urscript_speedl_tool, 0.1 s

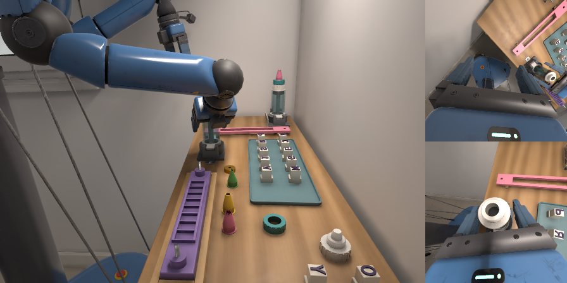R -19 231 713, -17 65 74, 97 -1 24, 71. L -108 94 940, 19 98 0, 52 -10 -85, 94. Base. Camera 312, -2 37 93, 100 5 0

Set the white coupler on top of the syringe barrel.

speedl(in_tool([-0.025, 0.013, -0.120, 0.11, -0.26, -0.01]), a=5) # right
rq_move(64) # right
speedl(in_tool([0.000, 0.000, 0.000, 0.00, 0.00, 0.00]), a=5) # left
rq_move(0) # left
set_base([0.000, 0.000, 0.00])
